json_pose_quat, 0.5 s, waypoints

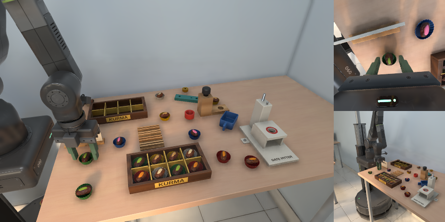R 305 -74 825, 0 0 -100, 98 -21 0, 53. Base. Camera 475 -540 1286, 15 80 -58, 98 -20 -2
{"arm": {"position": [0.305, -0.074, 0.825], "rotation": [0.001, -0.779, -0.627, 0.000], "gripper": 0.053}, "base": [0.000, 0.000, 0.000]}

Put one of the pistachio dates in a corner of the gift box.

{"arm": {"gripper": 0.039}}
